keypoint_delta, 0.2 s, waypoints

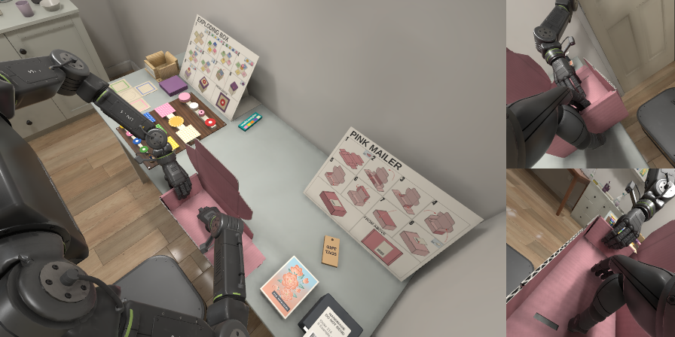R -105 845 337, -1 100 3, -63 -3 77, 81, tips 13 -8 103, 18 89 104, 4 90 105, -10 90 102, -23 87 86. L -227 819 452, -4 98 -17, -69 10 72, 40, tips 13 -13 105, 17 -66 105, 4 -66 105, -10 -66 102, -23 -67 92. Base. Camera 858, 4 82 57, 100 -5 0

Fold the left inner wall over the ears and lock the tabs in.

R500506499499501501499501501t500502501i500499500m501498500l500501500 L502503498499499501490503510t500496500i501500500m500502500r499500500l500504500 B500500500
